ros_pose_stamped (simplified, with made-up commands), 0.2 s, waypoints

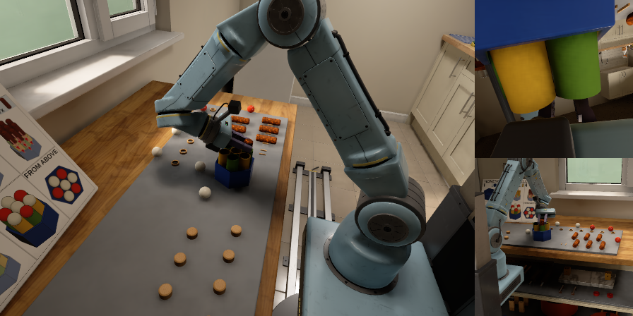R 377 -124 113, -88 -23 -42, 25 -97 0, 22. Base. Camera 291 450 495, 15 -80 -59, -97 -24 8
pose: {position: {x: 0.3765, y: -0.1241, z: 0.1133}, orientation: {x: 0.836, y: 0.107, z: -0.533, w: 0.070}}
gripper: {position: 0.0223}
base: {forward: 0.0000, left: 0.0000, turn_left: 0.000}

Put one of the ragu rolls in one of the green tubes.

pose: {position: {x: 0.3765, y: -0.1241, z: 0.1132}, orientation: {x: 0.836, y: 0.107, z: -0.533, w: 0.070}}
gripper: {position: 0.0293}
base: {forward: 0.0000, left: -0.0002, turn_left: 0.000}
